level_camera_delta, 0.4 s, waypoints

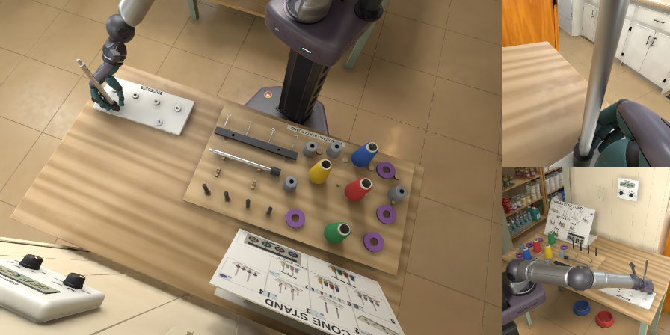R -435 827 514, 16 87 -46, -95 0 -31, 29, tips 15 24 124, 21 67 125, 4 69 125, -12 70 121, -28 71 109. Base. Camera 871, 2 94 34, 100 -2 0

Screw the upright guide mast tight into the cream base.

R500499501499491500490t500506500i500499500m500492500r500494500l500492500 B500500500
